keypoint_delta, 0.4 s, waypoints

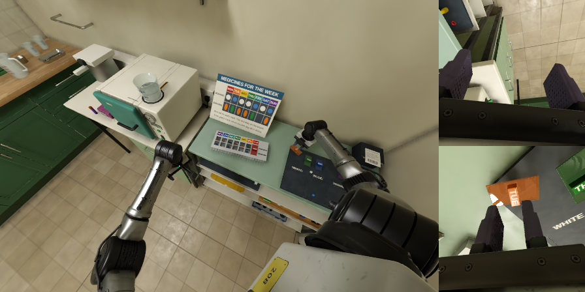R 479 759 444, 0 100 0, 56 0 -83, 27. L -180 637 245, 0 100 0, -74 0 -67, 94. Base. Camera 1714, 0 87 50, 100 0 0

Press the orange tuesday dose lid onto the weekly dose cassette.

R507514499498499505503499498 L500500500 B500500500
